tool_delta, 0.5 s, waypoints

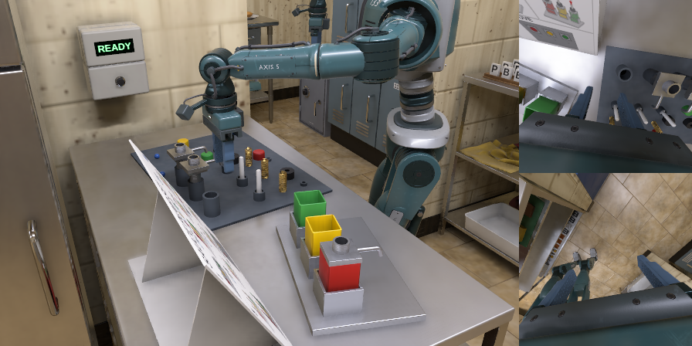R 207 387 1809, 0 100 0, 24 0 97, 110. L -87 433 924, 0 100 0, -42 0 91, 46. Base. Camera 1475, -1 45 89, 100 2 0

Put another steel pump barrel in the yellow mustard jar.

L530639510499499489500 B500500500
